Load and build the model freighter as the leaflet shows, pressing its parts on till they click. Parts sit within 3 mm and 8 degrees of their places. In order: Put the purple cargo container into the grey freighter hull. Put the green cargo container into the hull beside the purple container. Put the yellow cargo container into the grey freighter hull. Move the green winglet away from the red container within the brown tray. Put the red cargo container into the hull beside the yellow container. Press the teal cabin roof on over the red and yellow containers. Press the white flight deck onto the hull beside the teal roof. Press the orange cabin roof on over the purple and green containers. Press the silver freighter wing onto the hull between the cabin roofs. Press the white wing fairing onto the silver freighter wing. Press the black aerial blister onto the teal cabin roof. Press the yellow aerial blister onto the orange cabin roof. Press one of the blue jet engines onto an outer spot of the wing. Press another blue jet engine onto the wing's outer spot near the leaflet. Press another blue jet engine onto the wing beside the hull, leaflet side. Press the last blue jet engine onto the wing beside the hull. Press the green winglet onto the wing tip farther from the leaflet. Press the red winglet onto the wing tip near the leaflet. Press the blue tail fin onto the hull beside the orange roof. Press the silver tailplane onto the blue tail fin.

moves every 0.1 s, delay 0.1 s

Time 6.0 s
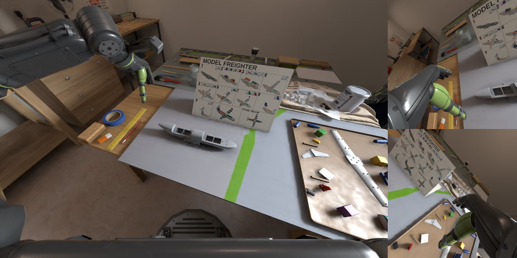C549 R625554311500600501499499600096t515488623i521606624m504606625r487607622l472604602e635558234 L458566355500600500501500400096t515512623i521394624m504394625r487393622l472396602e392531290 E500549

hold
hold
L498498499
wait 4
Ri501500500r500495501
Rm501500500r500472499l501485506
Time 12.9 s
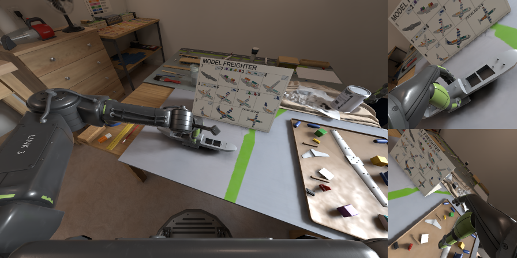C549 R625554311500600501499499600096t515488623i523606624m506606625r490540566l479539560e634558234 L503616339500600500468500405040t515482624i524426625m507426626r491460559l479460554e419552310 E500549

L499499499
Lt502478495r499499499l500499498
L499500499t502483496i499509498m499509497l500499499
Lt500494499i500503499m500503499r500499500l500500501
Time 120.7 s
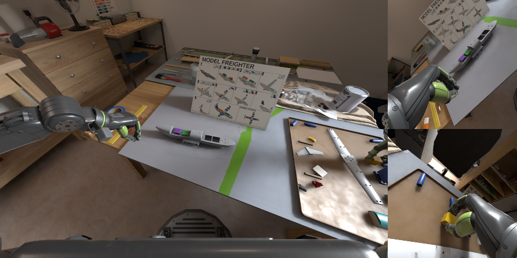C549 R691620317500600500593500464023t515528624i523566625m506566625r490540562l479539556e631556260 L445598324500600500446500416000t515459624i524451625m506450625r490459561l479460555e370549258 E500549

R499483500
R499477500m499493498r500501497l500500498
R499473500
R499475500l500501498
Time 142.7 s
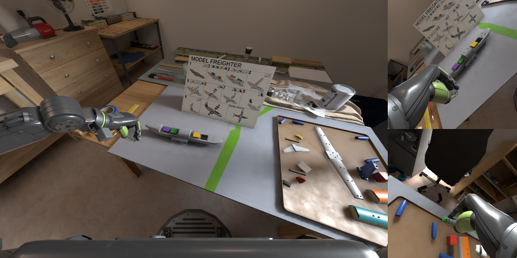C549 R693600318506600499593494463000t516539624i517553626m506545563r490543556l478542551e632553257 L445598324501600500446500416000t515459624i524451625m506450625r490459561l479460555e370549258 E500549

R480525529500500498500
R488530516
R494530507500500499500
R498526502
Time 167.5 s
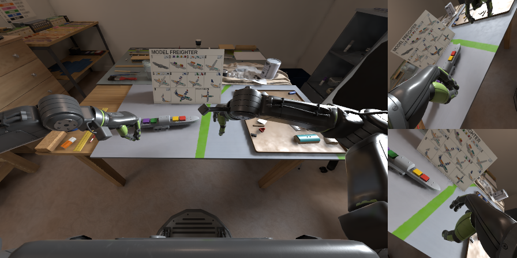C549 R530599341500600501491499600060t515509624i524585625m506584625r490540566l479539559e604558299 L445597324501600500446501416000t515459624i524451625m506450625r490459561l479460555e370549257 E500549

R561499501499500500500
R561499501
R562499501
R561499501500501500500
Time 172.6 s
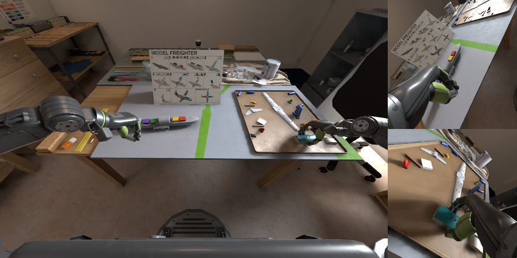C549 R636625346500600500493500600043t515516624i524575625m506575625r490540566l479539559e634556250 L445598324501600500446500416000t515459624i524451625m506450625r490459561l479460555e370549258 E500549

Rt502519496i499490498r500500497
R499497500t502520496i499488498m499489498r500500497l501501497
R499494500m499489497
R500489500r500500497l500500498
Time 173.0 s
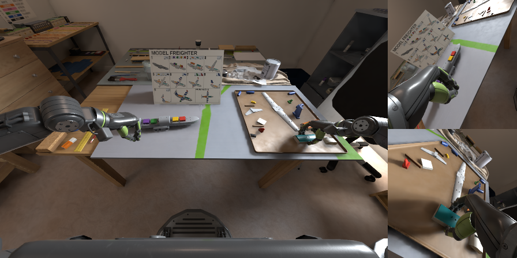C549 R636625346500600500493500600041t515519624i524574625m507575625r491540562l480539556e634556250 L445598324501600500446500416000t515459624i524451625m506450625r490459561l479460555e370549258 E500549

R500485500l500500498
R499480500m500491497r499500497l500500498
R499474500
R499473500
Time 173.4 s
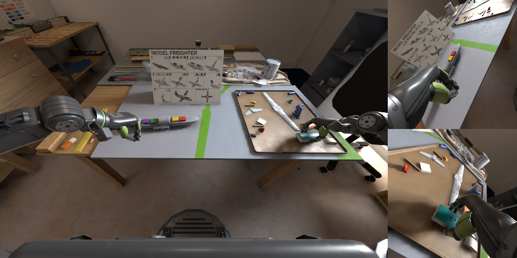C549 R636619346500600500493500600040t515519624i524574625m506574625r490540559l479539553e634555248 L445598324501600500446500416000t515459624i524451625m506450625r490459561l479460555e370549258 E500549

R499478500t501521495i499490498r500501499l500501499
R499486500
hold
Rr500501499l500501499
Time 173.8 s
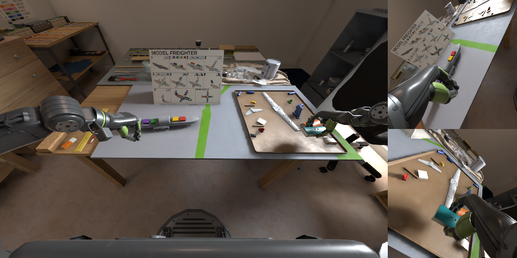C549 R636610346500600500493500600040t515519624i524574625m506574625r490541557l479540552e634553247 L445598324501600500446500416000t515459624i524451625m506450625r490459561l479460555e370549258 E500549

hold
hold
Rr500502499l500501500
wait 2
R500488499
R497477500
R482474503
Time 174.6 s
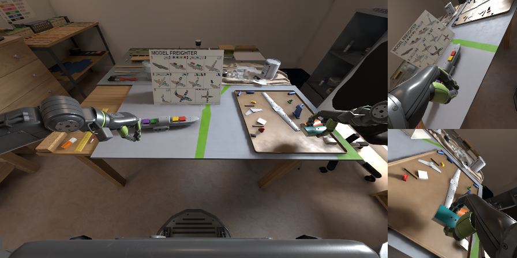C549 R636608346500600500493500600040t515519624i524574625m506574625r490543556l478542551e634553247 L445598324501600500446500416000t515459624i524451625m506450625r490459561l479460555e370549258 E500549

R465478506
R449485509
R439494510499499500500
R435499511
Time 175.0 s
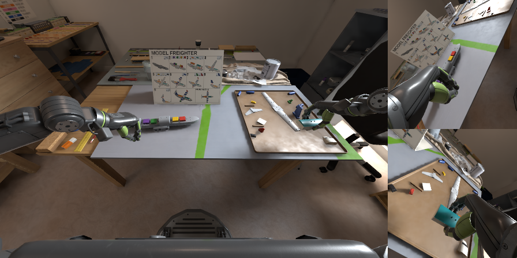C549 R623600348500600500493500600040t515519624i524574625m506574625r490543556l478542551e634553249 L445598324501600500446500416000t515459624i524451625m506450625r490459561l479460555e370549258 E500549

R436500511e494502527
R436499511e492500531
R435498511500499501500
R435499510
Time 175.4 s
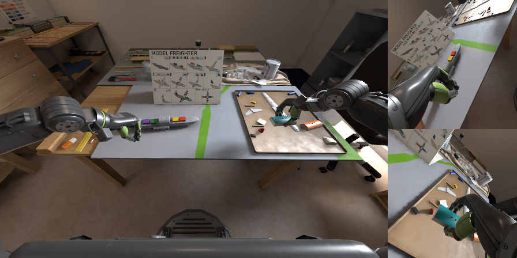C549 R595600353500600500492500600040t515519624i524574625m506574625r490543556l478542551e631554261 L445598324501600500446500416000t515459624i524451625m506450625r490459561l479460555e370550258 E500549

R436499511
R436499511
R436499510
R436499510500499500500e465501545
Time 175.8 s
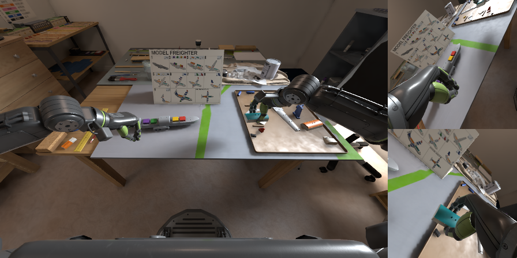C549 R566599358500600499491501600040t515519624i524574625m506574625r490543556l478542551e622556279 L445598324501600500446500416000t515459624i524451625m506450625r490459561l479460555e370549257 E500549

R436498511e462498543
R436498510
R437499510
R437498510500499500500
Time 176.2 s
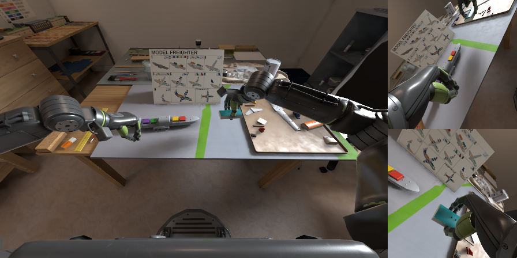C549 R538599362500600499490501600040t515519624i524574625m506574625r490543556l478542551e606557297 L445598324501600500446500416000t515459624i524451625m506450625r490459561l479460555e370549257 E500549

R436499510
R436499510e444498525
R437499510e443494520
R438498510
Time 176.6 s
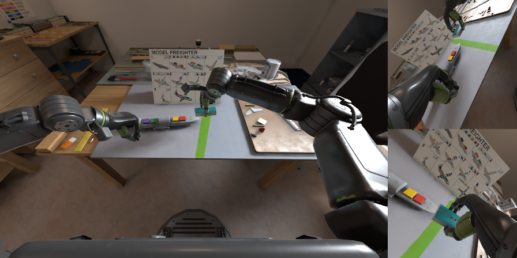C549 R509599367500600498489502599040t515519624i524574625m506574625r490543556l478542551e582557311 L445598324501600500446500416000t515459624i524451625m506450625r490459561l479460555e370549257 E500549

R441500509500499500500
R453508508
R468517505
R485521503501500501500
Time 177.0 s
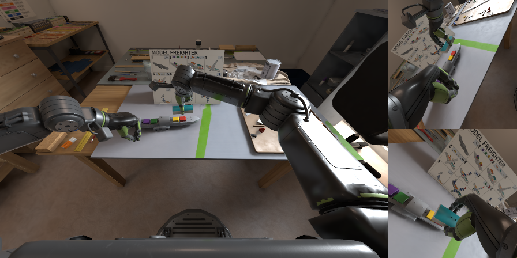C549 R484601371500600497489503599040t515519624i524574625m506574625r490543556l478542551e557557315 L445598324501600500446500416000t515459624i524451625m506450625r490459561l479460555e371549257 E500549

R497519501
R502511500
R502503499
hold
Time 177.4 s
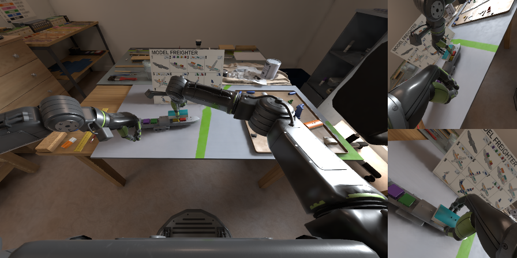C549 R480609372500600498489502599040t515519624i524574625m506574625r490543556l478542551e553561314 L445598324501600500446500416000t515459624i524451625m506450625r490459561l479460555e371549257 E500549

Rt503521495m499491498
R501499499
hold
hold
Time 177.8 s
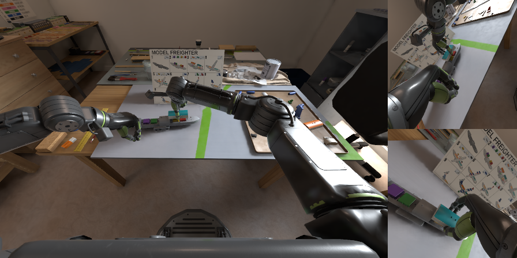C549 R480609372500600498489502599040t516519624i524574625m506574625r490543556l478542551e553561315 L445598324501600500446500416000t515459624i524451625m506450625r490459561l479460555e371549257 E500549

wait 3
R502498499
R503498499t501520495
hold
hold
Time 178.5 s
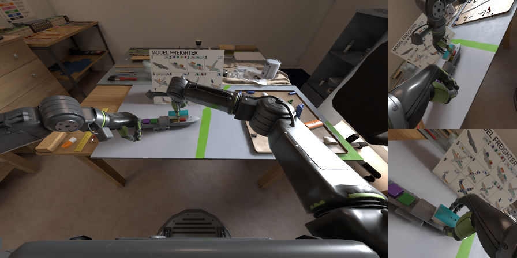C549 R480609372500600498489502599040t516519624i524574625m506574625r490543556l478542551e553561315 L445598324501600500446500416000t515459624i524451625m506450625r490459561l479460555e371549257 E500549

hold
R501500498500499500500
hold
R502500498501499499500
R502500499501498499500
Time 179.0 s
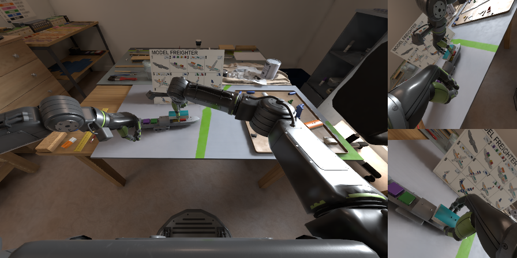C549 R480609371500600498488502599040t516519624i524574625m506574625r490543556l478542551e554562314 L445598324501600500446500416000t515459624i524451625m506450625r490459561l479460555e371549257 E500549

hold
R501499499
Rt500520496
hold
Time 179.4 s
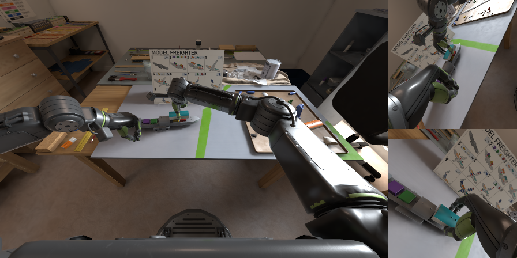C549 R481610371501600499486501599040t515519624i524574625m506574625r490543556l478542551e554562314 L445598324501600500446500416000t515459624i524451625m506450625r490459561l479460555e371549257 E500549

hold
R501504499501500500500
R501509499501501500500e500503499
R501510499e500503499
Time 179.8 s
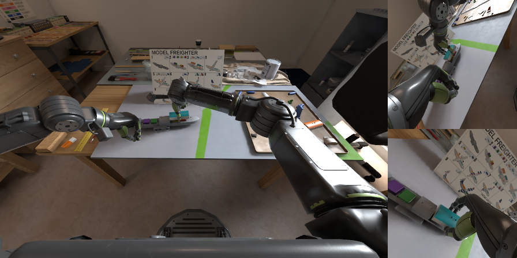C549 R481611371501600499486501599040t514519624i524574625m506574625r490543556l478542551e554562314 L445598324501600500446500416000t515459624i524451625m506450625r490459561l479460555e371549257 E500549

R501508498e498502500
R500505498e499503499
R499502499
hold
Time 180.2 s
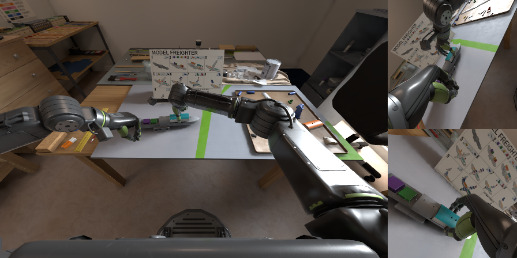C549 R481615371501600499487501599040t514519624i524574625m506574625r490543556l478542551e554563314 L445598324501600500446500416000t515459624i524451625m506450625r490459561l479460555e371549257 E500549

R501501500
R501501500
R501501500
R501502500
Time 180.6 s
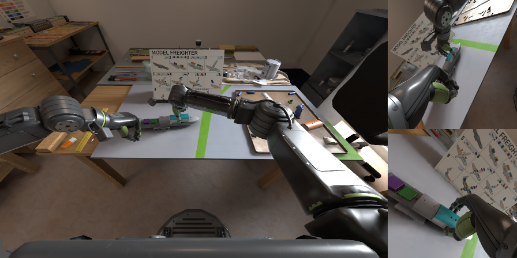C549 R480616371501600499487501599040t514519624i524574625m506574625r490543556l478542551e554564314 L445598324501600500446500416000t515459624i524451625m506450625r490459561l479460555e371549257 E500549

hold
R501502499
R501503499
hold
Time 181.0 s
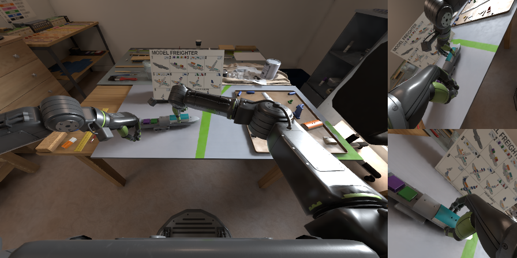C549 R480616372501600500487500599040t514518624i524574625m506574625r490543556l478542551e553564314 L445598324501600500446500416000t515459624i524451625m506450625r490459561l479460555e371549258 E500549

hold
Rt502521495
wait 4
R501500499
R501498499
R501498499
R501498499
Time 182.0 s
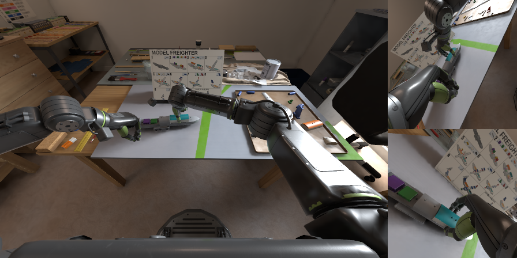C549 R480616372501600499487501599040t514519624i524574625m506574625r490543556l478542551e553564314 L445598324501600500446500416000t515459624i524451625m506450625r490459561l479460555e371549258 E500549

hold
R501498500501501500500
hold
R501498499500501500500
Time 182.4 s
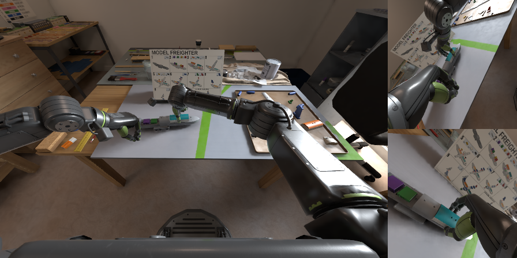C549 R481616372501600500488500599040t515519624i524574625m506574625r490543556l478542551e554564314 L445598324501600500446500416000t515459624i524451625m506450625r490459561l479460555e371549257 E500549

R501499499
R501500499
R501501499
R501501499
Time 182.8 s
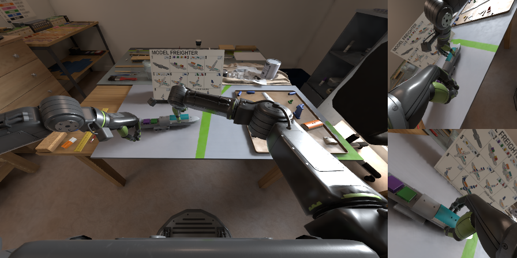C549 R481616372501600500488500599040t515519624i524574625m506574625r490543556l478542551e553564314 L445598324501600500446500416000t515459624i524451625m506450625r490459561l479460555e371549257 E500549

R501501499
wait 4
Rt503530492i499485497m500486495
R501502499t504535489i499482496m500483494
R501503499t504536489i498481496m500482494
R501505499t504537488
R501507499
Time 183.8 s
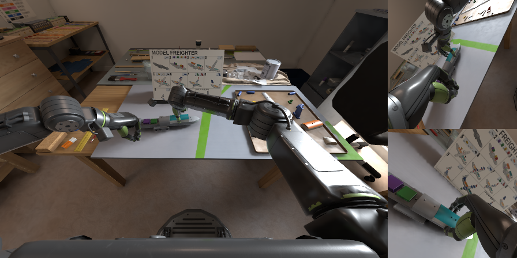C549 R481616372501600500489500599040t515519624i524573625m507574625r490543556l478542551e553565314 L445598324501600500446500416000t515459624i524451625m506450625r490459561l479460555e371549258 E500549

R501509499
R501512499
R501514499
R501515499
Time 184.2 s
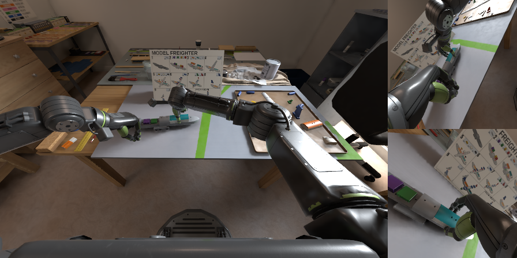C549 R480617373500600500489500599040t515518624i524573625m507573625r490543556l478542551e553565315 L445598324501600500446501416000t515459624i524451625m506450625r490459561l479460555e370549258 E500549

R501516499
R501517499
R502516499
R502512499
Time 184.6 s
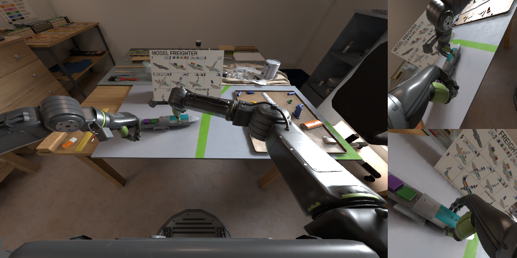C549 R480617373500600501489499599040t514518624i524573625m507573625r490543556l478542551e552566315 L445598324501600500446501416000t515459624i524451625m506450625r490459561l479460555e370550259 E500549

R502507499
R501503499
R501499499
R501498499
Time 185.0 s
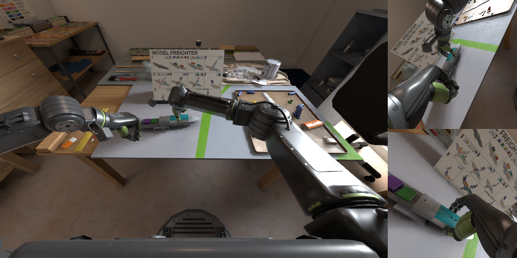C549 R480617372501600500489500599040t514519624i524573626m507573625r490543556l478542551e553565314 L445598324501600500446500416000t515459624i524451625m506450625r490459561l479460555e370549258 E500549

R501497499
hold
R501496499
hold
hold
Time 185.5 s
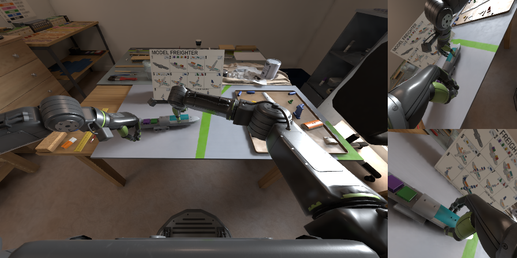C549 R481616372501600499488501599039t515519624i524573626m507573625r490543556l478542551e553565314 L445598324501600500446500416000t515459624i524451625m506450625r490459561l479460555e371549257 E500549

hold
hold
R501498499
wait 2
R501500499
R501502499t502528493i498486497m499487496
Rt501510499i499495499m500495499
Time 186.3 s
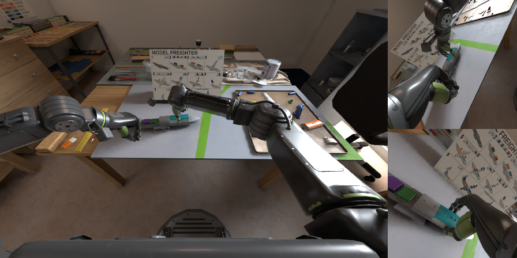C549 R481616372501600500489501599039t515519624i524573626m507573625r490543556l478542551e553565314 L445598324501600500446500416000t515459624i524451625m506450625r490459561l479460555e371549257 E500549

Rt500499500i500501500m500501500
Rt500497500i500503500m500503500
Rt500496500i500505500m500505500
Rt500492500i500509500m500510500r500498504l501498503
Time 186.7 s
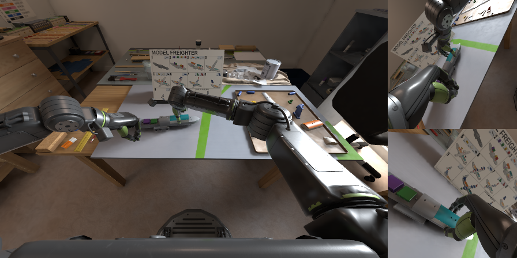C549 R481617372501600500489500599044t515516624i524575626m507575625r490543556l478542551e553565314 L445598324501600500446500416000t515459624i524451625m506450625r490459561l479460555e371549257 E500549

Rt500495500i500506500m500505500l500499503
Rt500498500i500502500r500498506l500499504
R501497499t500501500l500499502
R501491499r500500504l501498504e500494501
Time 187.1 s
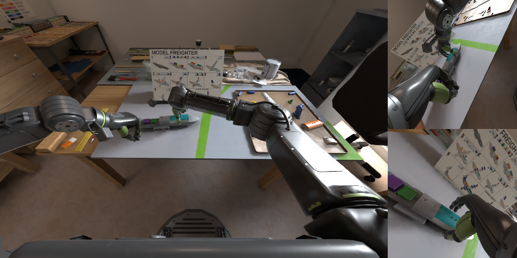C549 R480617372501600500488500599057t515510624i524583626m507582625r490541560l478541554e553566314 L445598324501600500446500416000t515459624i524451625m506450625r490459561l479460555e371549257 E500549

R501482500r500500503e500488502
R501471499l501500503e501484502
R501465499r500500502l500500502e500483502
R501467499e498484502
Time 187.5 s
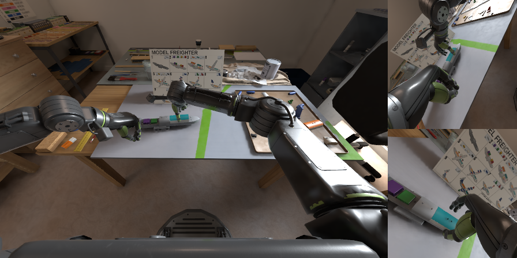C549 R481610372501600500489500599056t515511625i524582626m507582625r490540565l479539558e554561315 L445598324501600500446500416000t515459624i524451625m506450625r490459561l479460555e371549257 E500549

R501475499e499487501
R501486499
hold
hold
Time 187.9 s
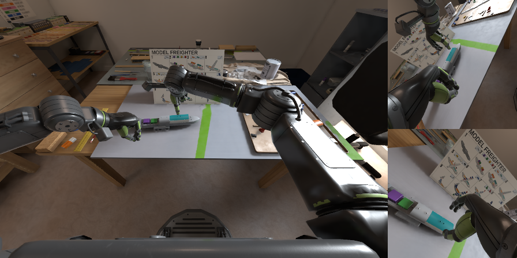C549 R481599372501600500488500599056t515511625i524582626m507582625r490541566l478539559e554555315 L445598324501600500446500416000t515459624i524451625m506450625r490459561l479460555e371549257 E500549

hold
hold
B501500500
B508497500
B521491501
